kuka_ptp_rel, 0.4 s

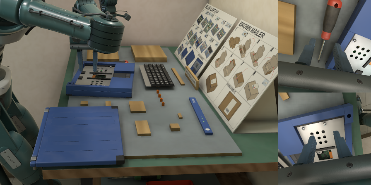R joints 76 35 -86 133 -103 92 22, 297 -84 107, 3 4 -100, -96 27 -1, 38. L joints 104 47 -116 112 -88 71 55, 420 200 98, 1 0 -100, -14 -99 0, 39. Torso joints 420. Base. Camera 151 -1304 506, 25 90 -37, 97 -25 3

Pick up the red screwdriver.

R: PTP_REL {A1 3.07, A2 8.42, A3 13.78, A4 2.50, A5 9.27, A6 -7.53, A7 -6.03}
R: GRIP(50.3)
L: PTP_REL {A1 -0.10, A2 -0.32, A3 0.11, A4 0.10, A5 -0.04, A6 -0.01, A7 0.43}
